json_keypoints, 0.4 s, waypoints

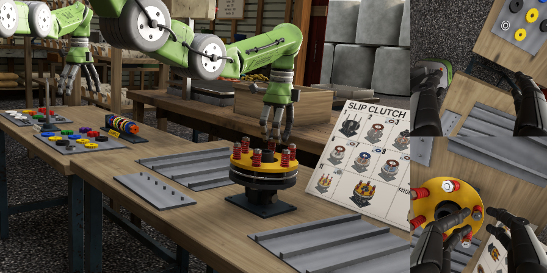R 631 -329 991, 0 1 -100, 100 2 0, 27, tips 19 -22 146, 18 22 147, -18 22 147, -18 -22 146. L 622 416 1036, 1 0 -100, 100 9 1, 126, tips 19 74 147, 18 -74 147, -18 -74 146, -18 74 147. Base. Camera -482 -799 1250, 83 52 -22, 54 -84 6
{"right": {"points": [630.8, -329.9, 1111.3, 607.0, -329.2, 991.3, 654.2, -328.3, 991.2], "thumb": [18.7, -21.6, 145.7], "index": [18.4, 21.6, 147.2], "middle": [-18.4, 21.7, 146.6], "ring": [-18.4, -21.7, 146.5]}, "left": {"points": [621.7, 415.9, 1155.8, 695.1, 422.2, 1036.2, 549.6, 409.4, 1035.4], "thumb": [18.5, 73.6, 146.8], "index": [18.4, -74.1, 146.8], "middle": [-18.4, -74.4, 146.4], "ring": [-18.4, 74.1, 146.7]}, "base": [0.0, 0.0, 0.000]}

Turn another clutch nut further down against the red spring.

{"right": {"points": [627.8, -339.7, 1112.3, 604.6, -340.4, 992.4, 650.1, -339.0, 992.2], "thumb": [18.7, -20.8, 146.8], "index": [18.4, 21.1, 147.0], "middle": [-18.4, 20.4, 146.6], "ring": [-18.4, -20.2, 146.4]}, "left": {"points": [621.5, 415.9, 1156.0, 694.9, 422.3, 1036.4, 549.4, 409.5, 1035.6], "thumb": [18.3, 72.8, 147.6], "index": [18.4, -73.4, 147.0], "middle": [-18.4, -74.5, 146.3], "ring": [-18.4, 74.6, 146.2]}}
